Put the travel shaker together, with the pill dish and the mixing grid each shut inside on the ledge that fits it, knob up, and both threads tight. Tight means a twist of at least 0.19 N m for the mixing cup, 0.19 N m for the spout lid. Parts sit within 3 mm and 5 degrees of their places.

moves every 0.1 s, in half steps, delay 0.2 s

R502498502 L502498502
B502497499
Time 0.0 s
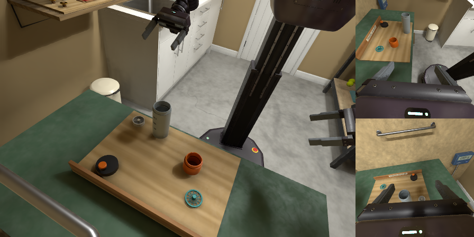C544 R494574411453548426416501554110e516467472 L616602348432563538549501587110e718522366

B506488498
B511476496
B515466494
B519457492
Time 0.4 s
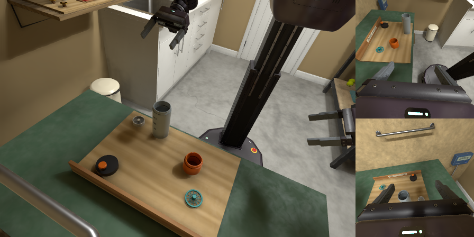C544 R491573411453548426416501554110e513467471 L614602347431562538549501587110e716522365

B523451491
B524448491
B524448491
B523450491
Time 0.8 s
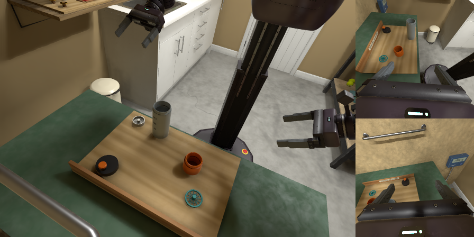C544 R467574410451548428417501556110e494467471 L587602344433563540551501586110e694522359

B520456491
B517463493
B513473495
B507484497
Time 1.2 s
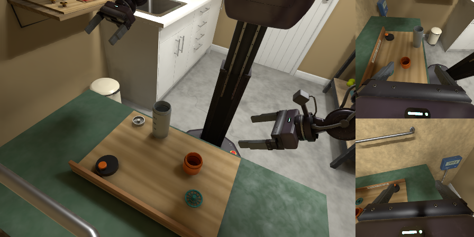C544 R442574411449549429419501559110e471467471 L561602342434563541554501584110e668522354

hold
hold
hold
hold
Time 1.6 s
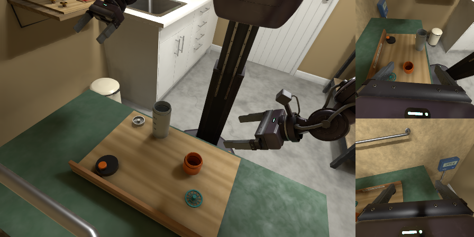C544 R436574411449549429419501559110e462467471 L554602341434563542554501584110e658522352

hold
hold
hold
hold
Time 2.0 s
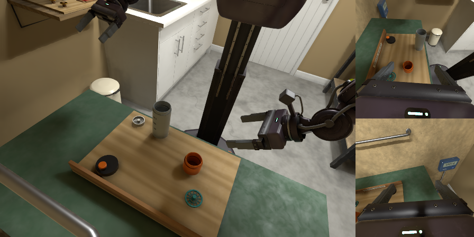C544 R436574411449548429419501559110e462467471 L555602341434563542554501584110e658522352

hold
hold
R502500502 L502502502
R500512502e500514500 L500512502e496514499
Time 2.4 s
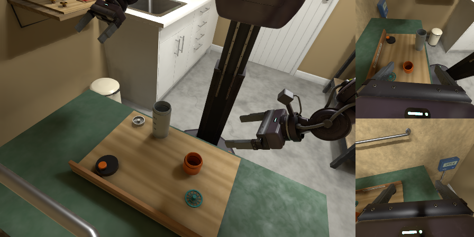C544 R436574412449548429419501559110e462467471 L555602341434563542554501584110e658522352

R500528502e500530500 L500528502e496530499
R502542502e496544501 L500542502e496542499
R504548501e492552503 L502548502e494544499
R504544501e496546503 L502544502e496542499
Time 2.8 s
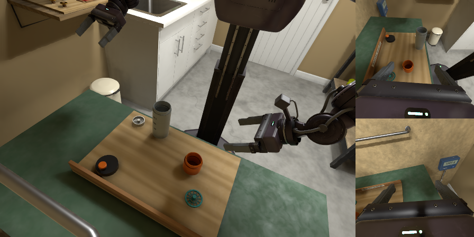C544 R436579412449548429419501559110e462471471 L554607341434563542554501584110e658525352

R502536502e502538500 L502536502e498540498
R502526502e509528494 L502526502e500536500
R502512502e507512495 L502512502e500522500
hold
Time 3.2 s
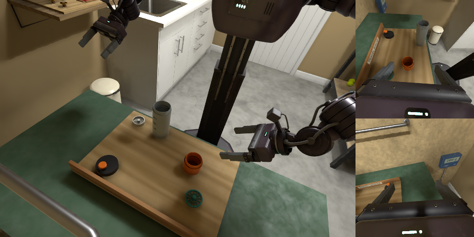C544 R436588411449548429419501559110e461481471 L554616341434563542554501584110e657534352

hold
hold
hold
hold
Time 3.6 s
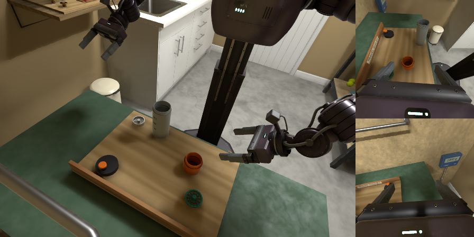C544 R436589411449548429419501559110e462482471 L554617341434563542554501584110e658537352

R502500502
R500506498
R494516491e491522518
R489524484e489534528
R484530476498502500500e483544529
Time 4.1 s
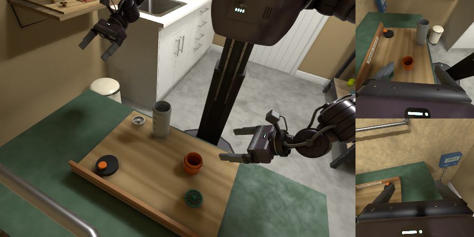C544 R436590411449548429419501559110e462483471 L554617341434563542554501584110e658537352

R482538465e479558530
R479542451498502502500e475570529
R479540439e476580523
R479540427498502502500e476588516
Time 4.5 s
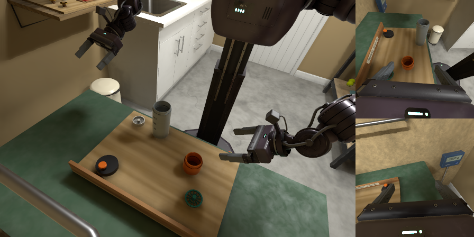C544 R432597405448548429420502560110e458493477 L554617341434563542554501584110e658537352

R481536412e478594504
R485528401498502502500e480596491
R489518392496502503500
R494510387
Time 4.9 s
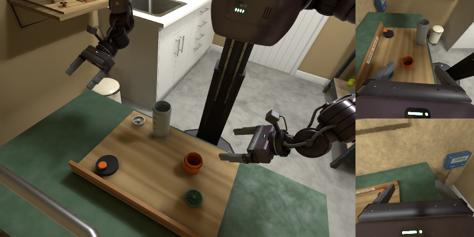C544 R426607388446546429421501561110e452512481 L554617341434563542554501584110e658537352

R498498385498500502500
R503488388
R508482395e496558442
R512476407
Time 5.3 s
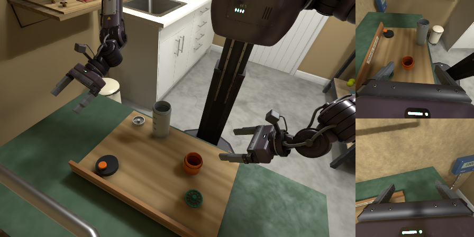C544 R424609363445543429421501561110e449532474 L554617341434563542554501584110e658537352

R512472419498500502500
R513478437
R512480453
R507486472
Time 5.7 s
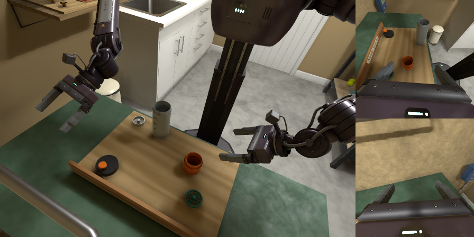C544 R426605341444543429421500562110e449543462 L554617341434563542554501584110e658537352

R506492489
hold
hold
hold
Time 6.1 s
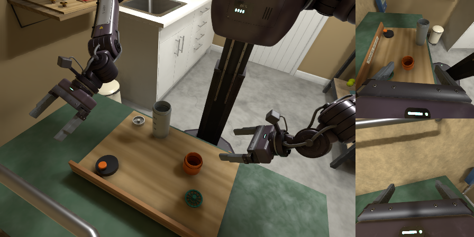C544 R427603334444542429421500562110e450546457 L554617341434563542554501584110e658537352

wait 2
R503496504
hold
R503496504
hold
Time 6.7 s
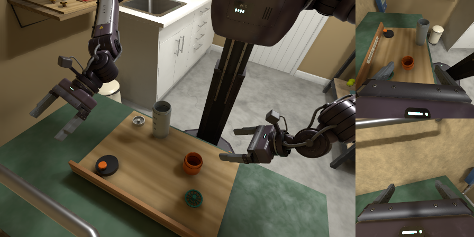C544 R427602334444542429421500562110e450546457 L554617341434563542554501584110e658537352

hold
R515510518504498499460 L497508492499492494460
R529522538510496496460 L488520480500484488460
R545534559515494493460 L478532469499476484460
R556540574517492493500 L473540462497468480500
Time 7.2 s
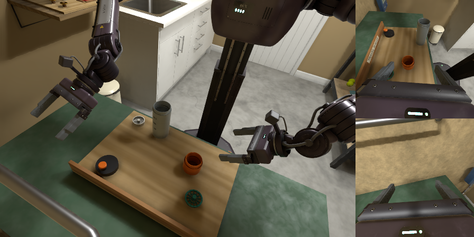C544 R428603335445543429421500561110e449545459 L554618340434564540552500585110e657537352

R561546581519490493500 L470544457497462480500
R563548582519490491460 L470546455497458482460
R565546582519490491460 L470548455495458483460
R567544584521490490460 L470550457495456485460
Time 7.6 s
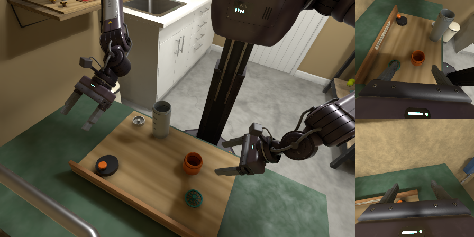C544 R439612350452555432417496556080e449540466 L548627332437573525531495595086e651541350

R565544584519490491460 L470550458494456489463
R565544584519488491460 L473550464494456491500
R566546586518488489460 L477546472495460495500
R565546584518488489471 L482540479493466497500
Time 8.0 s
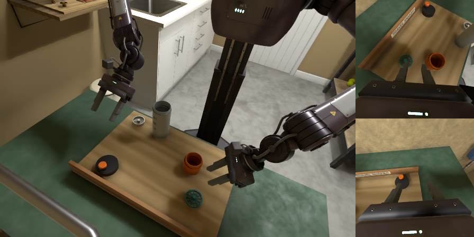C544 R453623369461568437413495549062e449533473 L541638322441581503498495600028e643548350

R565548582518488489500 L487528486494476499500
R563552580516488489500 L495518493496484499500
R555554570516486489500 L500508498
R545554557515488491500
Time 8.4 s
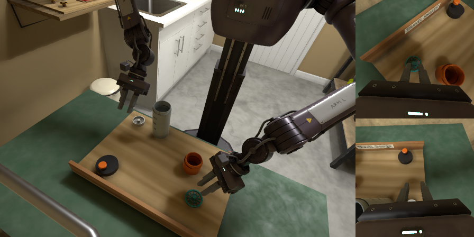C544 R467633387473579445408496540030e450529476 L536647317445582485473499596020e637554351

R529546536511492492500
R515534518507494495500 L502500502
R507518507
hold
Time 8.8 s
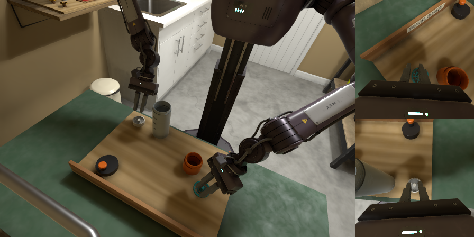C544 R477645399483586452405499532018e450532476 L536648316446583483470500595020e636555352

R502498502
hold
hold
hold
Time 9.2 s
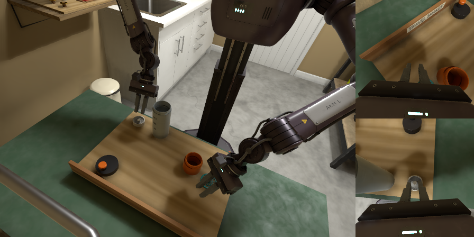C544 R477647400485587453405500531018e450533476 L536648316446582483470500595020e636555352

L502498502
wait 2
L515490518502488500500
L529482536502476498500
L542480554502464498500
L550480564502454498500
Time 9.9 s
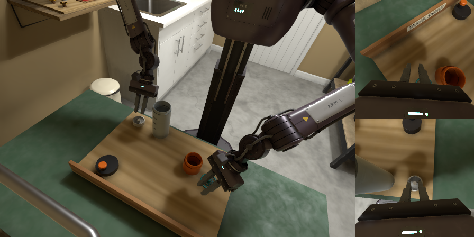C544 R477647400485587453405500531018e450533476 L538647319448583480464500593020e638555352

L547492559500452498500
L536506544500458498500
L523516524500468500500
L512520510500480500500
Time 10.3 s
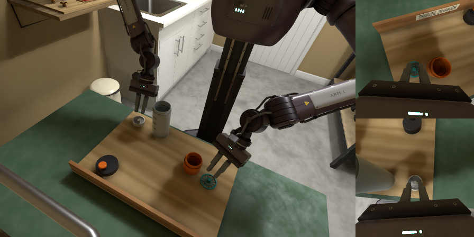C544 R477647400484587453405500531018e450533476 L547645331458584465436500577020e648557355

L505514505500490500500
hold
hold
hold
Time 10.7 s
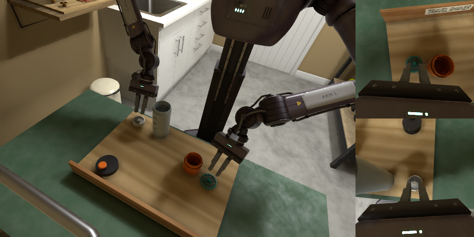C544 R477647400485587453405500531018e450533476 L549648333464584460426500567020e648561357

L492510489
L482524479
L484528480
L490526488
L497524496
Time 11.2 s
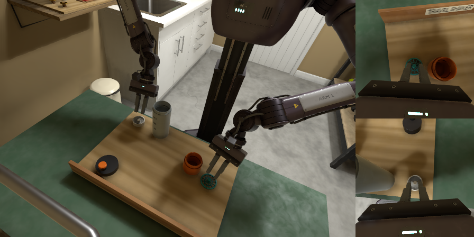C544 R477647400485587453405500531018e450533476 L547651331464584460426500567020e645562357

L502520502
hold
L502502502
hold
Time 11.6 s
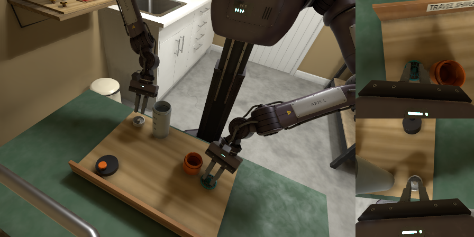C544 R477647400485587453405500531018e450533476 L546656329463584460426500567020e642564357

hold
L502498500500500500488
hold
hold
L502498502
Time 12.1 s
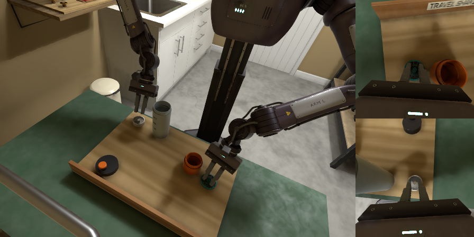C544 R477647400485587453405500531018e450533476 L546657329464584460426500567020e642564358

hold
hold
L502496502
L502476502500504500500
L504452499500506500500
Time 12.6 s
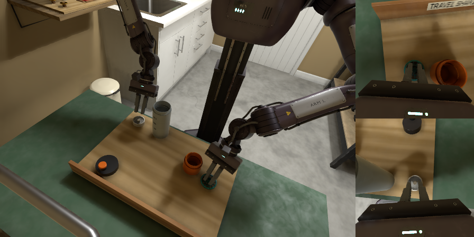C544 R477647400485587453405500531018e450533476 L546657329464584460426500567012e642564357

L507428495500510500500
L508408490500512500500e527454483
L512400488500514500500e526448483
L508402488500514500500
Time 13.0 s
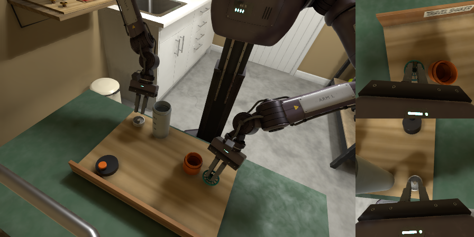C544 R477647400485587453405500531018e450533476 L546647329462584461429500571012e646560356

L499412504502514500500
L484426527502514498500
L465438553500516498500
L450450574500518500500
